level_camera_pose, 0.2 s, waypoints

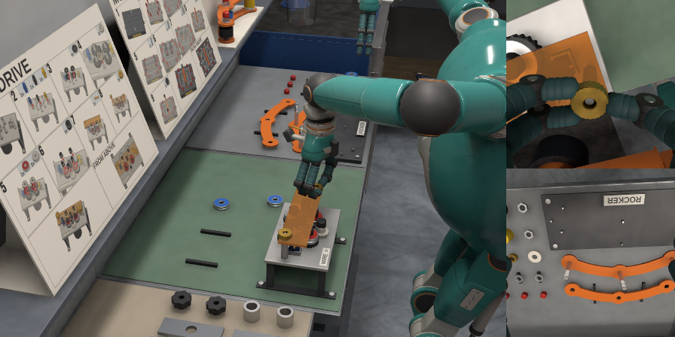R 313 667 1794, 0 100 0, -22 0 -98, 126, tips 0 -75 146, 12 74 147, -12 74 147. L 137 792 1221, 1 100 -1, 59 0 81, 17, tips 0 18 129, 12 -16 130, -12 -14 130. Base. Camera 919, 0 52 86, 100 0 0
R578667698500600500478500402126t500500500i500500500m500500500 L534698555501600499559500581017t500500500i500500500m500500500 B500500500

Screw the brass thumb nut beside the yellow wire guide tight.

R578666698 L534698555500600500589500545000t500488494i500509495m500510495
